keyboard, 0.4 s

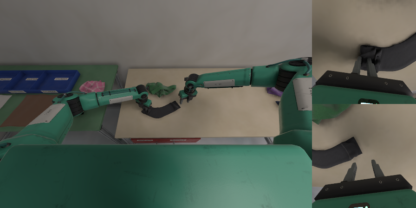R 213 649 433, 0 100 -1, 97 0 26, 47. L -90 726 421, 1 100 0, 89 -1 -46, 17. Base. Head 0 57. Camera 1548, 0 84 54, 100 0 0

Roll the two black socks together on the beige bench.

L> d2 f1
